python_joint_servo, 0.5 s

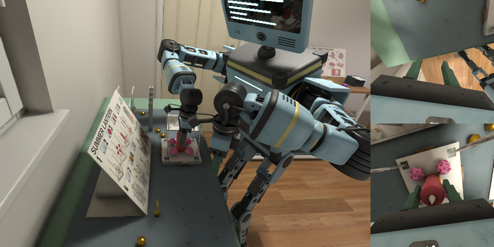R joints 123 19 -112 112 -92 73 -65, 417 -55 945, 12 -5 -99, -38 -92 0, 53. L joints 118 52 -83 102 98 -102 2, 483 279 1092, 0 0 -100, -76 -65 0, 47. Torso joints 459. Base. Camera 827 648 1514, -45 -73 -51, -88 47 8
right.servo_j([2.141, 0.331, -1.947, 1.962, -1.611, 1.267, -1.130])
right.gripper.move(0.053)
left.servo_j([2.064, 0.902, -1.451, 1.779, 1.707, -1.780, 0.039])
left.gripper.move(0.047)
torso.move(0.459)
base.move(0.000, 0.000, 0.000)

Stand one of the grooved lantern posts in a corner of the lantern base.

right.servo_j([2.173, 0.341, -1.916, 1.969, -1.568, 1.295, -1.145])
right.gripper.move(0.056)
